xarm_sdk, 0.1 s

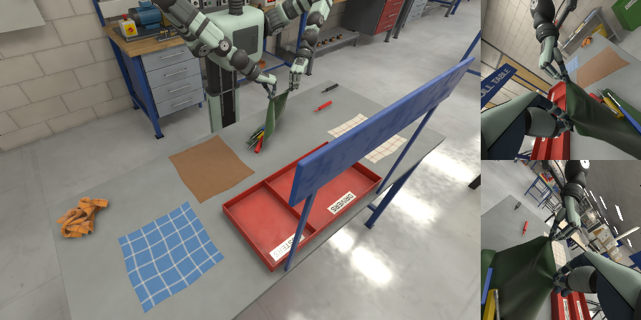R 425 -97 235, 9 15 -98, 51 84 18, 0, tips 12 43 103, 15 51 106, 3 34 103, -11 38 102. L 425 28 232, 8 -16 -98, -48 86 -18, 0, tips 13 -36 105, 16 -46 106, 2 -38 106, -10 -39 103. Base. Camera 1077 -709 770, -57 40 -72, 59 81 -1
right.set_servo_cartesian([424.7, -97.4, 234.8, 169.9, -0.1, 148.6])
right.set_gripper_position(0)
right.move_thumb(12.0, 43.0, 103.5)
right.move_index(15.3, 51.4, 106.5)
right.move_middle(3.5, 34.2, 103.2)
right.move_ring(-10.8, 37.9, 102.0)
left.set_servo_cartesian([425.1, 28.1, 232.0, -169.6, -0.3, -150.9])
left.set_gripper_position(0)
left.move_thumb(12.5, -35.7, 104.6)
left.move_index(16.2, -45.8, 105.8)
left.move_middle(2.1, -38.4, 105.8)
left.move_ring(-10.4, -38.7, 102.5)
base.move(0.0, 0.0, 0.0)

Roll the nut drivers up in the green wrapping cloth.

right.set_servo_cartesian([435.3, -94.4, 228.3, 170.3, -0.3, 149.1])
right.move_thumb(16.1, 67.6, 90.1)
right.move_index(16.5, 31.2, 98.4)
right.move_middle(4.1, 30.4, 100.5)
right.move_ring(-10.8, 37.8, 102.0)
left.set_servo_cartesian([433.5, 31.0, 224.5, -170.1, -0.4, -150.9])
left.set_gripper_position(6)
left.move_thumb(16.1, -63.6, 89.5)
left.move_index(16.6, -28.1, 98.0)
left.move_middle(4.9, -30.1, 100.9)
